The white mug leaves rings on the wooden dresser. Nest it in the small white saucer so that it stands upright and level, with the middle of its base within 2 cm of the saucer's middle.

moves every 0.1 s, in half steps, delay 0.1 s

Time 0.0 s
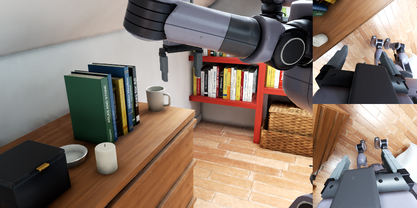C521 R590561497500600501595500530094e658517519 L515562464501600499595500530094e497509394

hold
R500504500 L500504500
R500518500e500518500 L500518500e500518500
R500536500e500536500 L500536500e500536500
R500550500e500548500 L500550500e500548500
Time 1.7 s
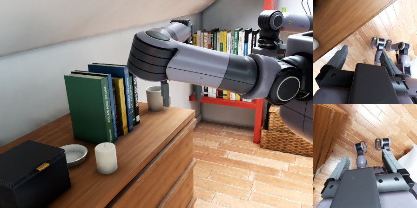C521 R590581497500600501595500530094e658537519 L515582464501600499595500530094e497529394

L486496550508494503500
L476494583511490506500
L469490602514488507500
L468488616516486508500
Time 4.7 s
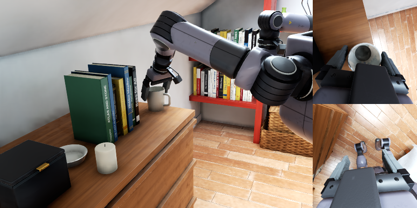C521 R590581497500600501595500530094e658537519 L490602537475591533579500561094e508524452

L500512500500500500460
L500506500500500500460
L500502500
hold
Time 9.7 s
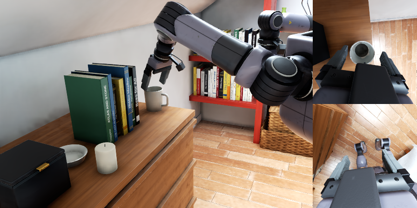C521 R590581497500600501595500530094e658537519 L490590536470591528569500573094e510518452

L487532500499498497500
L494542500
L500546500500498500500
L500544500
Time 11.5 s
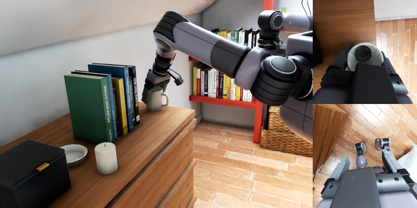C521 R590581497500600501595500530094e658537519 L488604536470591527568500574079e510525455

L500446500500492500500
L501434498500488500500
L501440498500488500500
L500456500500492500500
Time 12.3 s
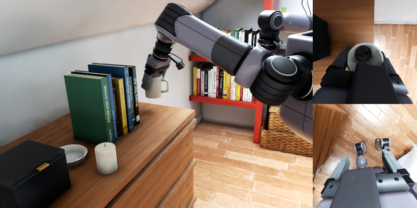C521 R590581497500600501595500530094e658537519 L488590536468591524560500580079e511519454

hold
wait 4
L508494477
L518492456500498500500
L529486427500496500500
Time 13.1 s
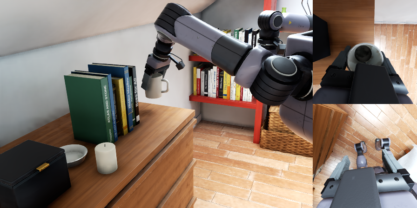C521 R590581497500600500595500530094e658537519 L488589535468591524561500580079e510519452

L533486410500496500500
L527486395500496500500
L517486389498494499500
L502486390498494499500
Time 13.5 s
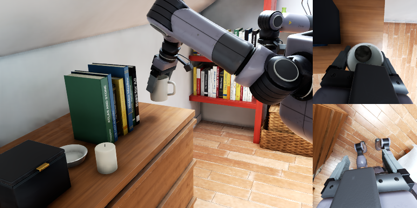C521 R590581497500600500595500530094e658537519 L494587518467591524559500581079e506512437

L487488389498494499500
L469490391500494500500
L458492398500494500500
L463494421498494499500
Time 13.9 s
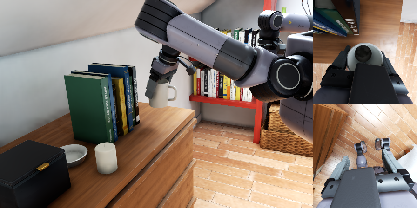C521 R590581497500600500595500530094e658537519 L493584495466591523556499583079e500515414

L471494445
L476494455497496501500e488558451
L476496455
L477496458e494560457
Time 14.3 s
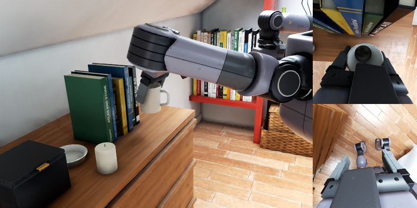C521 R590581497500600500595500530094e658537519 L487583482466591522554500584079e496528399

L476496460500498500500e507520458
L479496458499496502500e519472458
L480496456e528450459
L479494458498496499500e527458461
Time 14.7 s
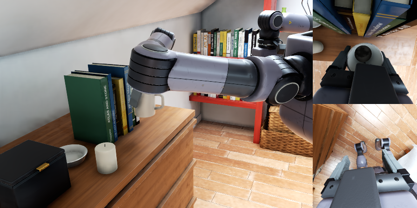C521 R590581497500600501595500530094e658537519 L483583474466591522553500585079e497533390

L475494453e530466458
L465494432500496500500
L456492410500494500500
L451490399500494500500
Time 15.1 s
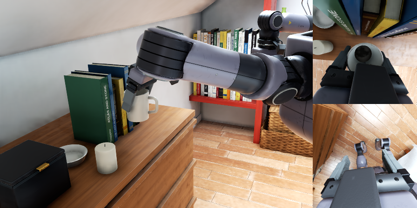C521 R590581497500600500595500530094e658537519 L477583464465591521551500586079e504524380

L449492401500494500500
L446492404500494500500
L438492412500494500500
L425492426
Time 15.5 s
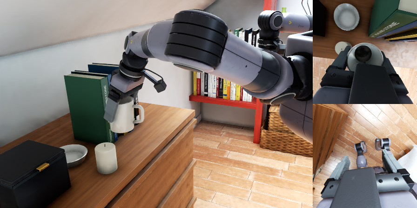C521 R590581497500600501595500530094e658537519 L467581443465591520548500588079e516518367

L410494448
L401496481
L398500512
L400506536
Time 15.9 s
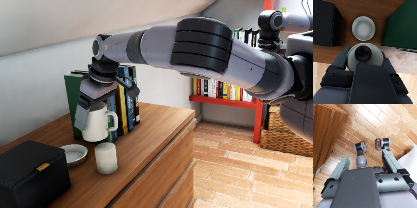C521 R590581497500600501595500530094e658537519 L449580432465592519547500588079e515522366

L408520543
L429542536
L453556525
L476552515
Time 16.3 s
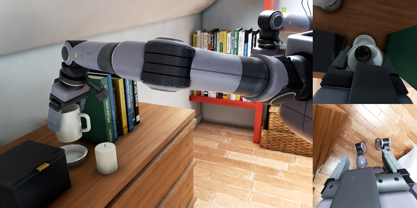C521 R590581497500600501595500530094e658537519 L430585438465592519546500589079e503531378

L491538507
L499518504
hold
hold
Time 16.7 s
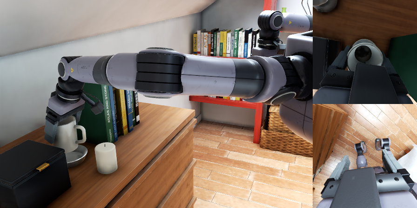C521 R590581497500600501595500530094e658537519 L427594440464592519547500589079e500534381

hold
L504514501
L506530502
L506538502
L502532501
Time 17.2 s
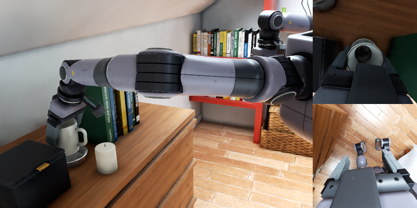C521 R590581497500600501595500530094e658537519 L428597441464592519546500589079e500535381

L502526501
L500518500
hold
hold
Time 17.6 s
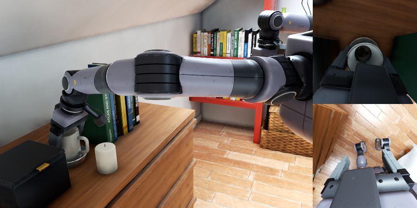C521 R590581497500600501595500530094e658537519 L428603441464592519547500588079e499536382

hold
L500500500
L500504500500498500515
hold
L502504501500500500500
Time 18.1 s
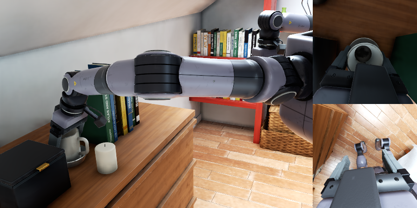C521 R590581497500600501595500530094e658537519 L428603441464592518546500589079e499536382

hold
hold
hold
L501496498
L506484496
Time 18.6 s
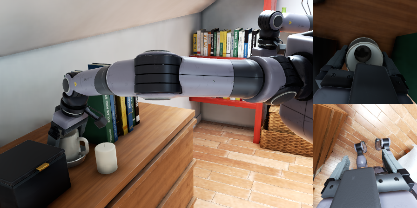C521 R590581497500600501595500530094e658537519 L428604441464592518546500589094e499536382

L513468494
L523446489
L531428484
L544420478
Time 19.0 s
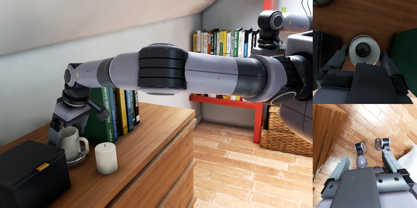C521 R590581497500600501595500530094e658537519 L431596439464591518546500589094e501532380

L555424473
L562438469
L564452470
L551468476
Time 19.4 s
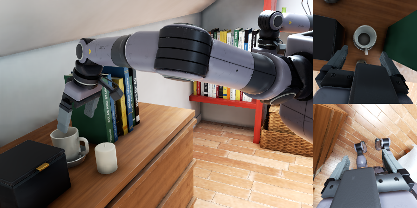C521 R590581497500600501595500530094e658537519 L442581433464591519546500589094e510524371

L533480484
L515490493
hold
hold
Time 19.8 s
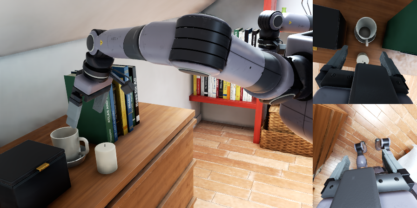C521 R590581497500600501595500530094e658537519 L448577431464591519546500589094e517520366

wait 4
L499502502
hold
hold
hold
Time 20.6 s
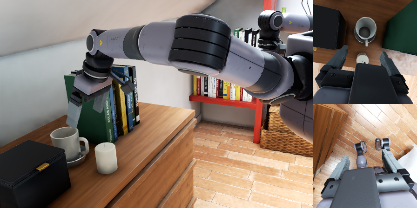C521 R590581497500600501595500530094e658537519 L448577431464591519546500589094e516520366

hold
hold
hold
hold
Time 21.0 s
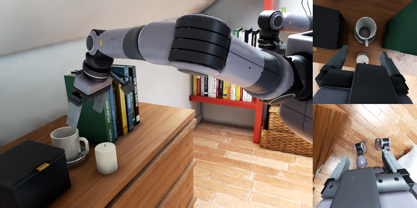C521 R590581497500600501595500530094e658537519 L448577431464591519546500589094e516520366

hold
hold
hold
hold
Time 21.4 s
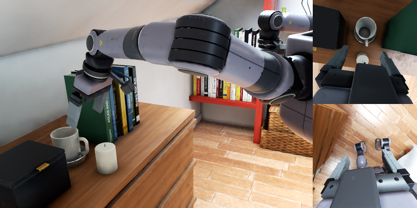C521 R590581497500600501595500530094e658537519 L448577431464591519546500589094e516520366

done
